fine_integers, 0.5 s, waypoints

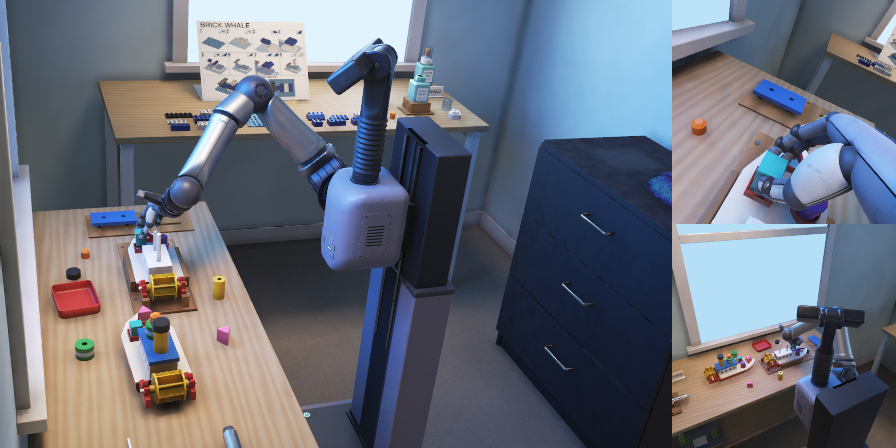R 529 -191 88, 47 -2 -88, -9 -100 -2, 18, tips 13 22 105, 20 52 106, 5 54 105, -8 36 46. Base. Camera 757 1561 1063, -34 -82 -46, -94 33 11
52896,-19055,8845,30435,-1376,7569,1849,1264,2187,10453,2009,5206,10578,537,5386,10470,-846,3603,4647,0,0,0

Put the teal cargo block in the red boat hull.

52773,-19050,8066,30342,-1784,7733,405,1510,3701,10048,1828,4131,10199,537,4875,10232,-844,3607,4639,10,19,-1
